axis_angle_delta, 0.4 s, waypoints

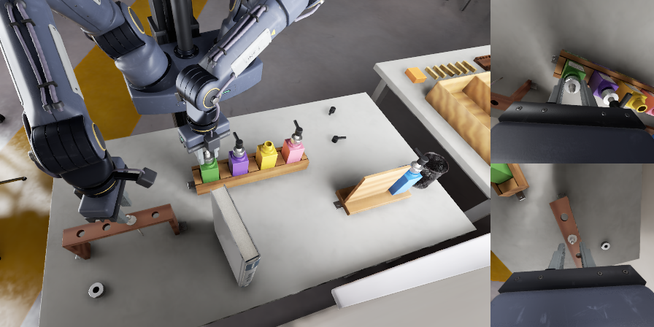R 522 -321 168, 0 0 -100, 92 -39 0, 28. L 435 -101 130, 0 0 -100, -14 99 0, 30. Base. Camera 826 -215 693, -48 28 -83, 44 90 5

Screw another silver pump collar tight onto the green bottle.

right position: 0.0 0.0 0.0; rotation: -1.00 -0.07 0.01 0.1
left position: 0.0 0.0 -0.2; rotation: 0.00 0.01 -1.00 30.0; gripper: 2.0
base: 0.0 0.0 0.0
